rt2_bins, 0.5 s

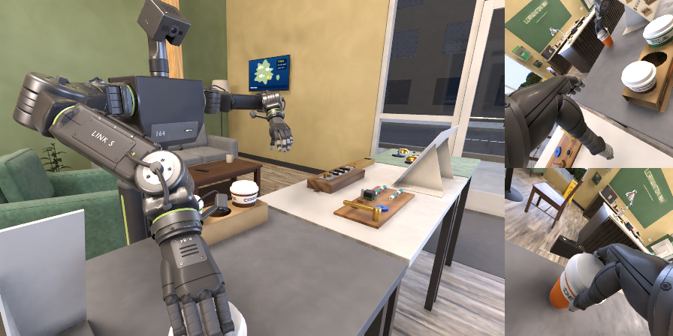R 708 -388 116, 15 -6 -99, 91 -38 16, 81, tips 13 -6 104, 18 92 103, 3 91 104, -11 87 102, -24 86 87. L 427 188 217, 11 -9 -99, -74 66 -14, 81, tips 13 22 97, 18 -101 97, 3 -101 98, -10 -101 95, -23 -98 78. Base. Camera 900 -551 387, -60 76 -26, 79 62 0

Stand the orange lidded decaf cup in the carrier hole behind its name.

0 89 187 129 128 126 138 34 128 127 128 127 128 128 128 128 128 128 128 128 128 128 128 128 128 128 128 128 128 0 128 128 128 128 128 128 128 128 128 128 128 128 128 128 128 128 128 128
